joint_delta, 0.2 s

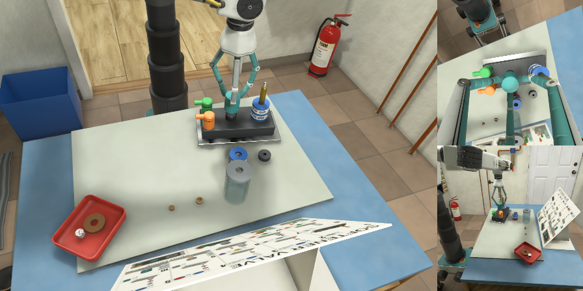R joints 85 10 -101 85 -95 77 -145, 461 103 939, 0 0 -100, 76 65 0, 35, tips 0 -24 199, 21 12 199, -20 12 199. Torso joints 464. Base. Camera 1054 -147 1484, -61 23 -76, 30 95 5

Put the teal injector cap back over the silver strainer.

R483495490486487486496486t500509498i486492496m513490496 B500500500
